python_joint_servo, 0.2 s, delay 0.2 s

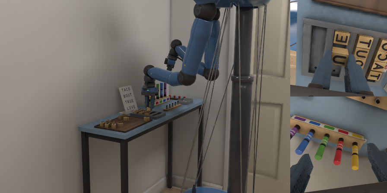R joints 26 -9 138 0 -110 -35, 372 -357 224, 29 -14 -95, -13 97 -19, 94. L joints -38 13 85 0 -98 -69, 426 -50 65, 0 0 -100, 96 -28 0, 25. Torso joints 765. Base. Camera -67 2035 531, 24 -95 -18, -97 -24 0
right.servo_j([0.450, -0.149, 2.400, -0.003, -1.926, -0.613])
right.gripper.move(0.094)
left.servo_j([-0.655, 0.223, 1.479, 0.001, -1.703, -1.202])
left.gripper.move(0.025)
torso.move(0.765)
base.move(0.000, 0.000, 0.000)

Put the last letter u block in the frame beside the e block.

left.servo_j([-0.654, 0.222, 1.431, 0.001, -1.655, -1.203])
left.gripper.move(0.000)
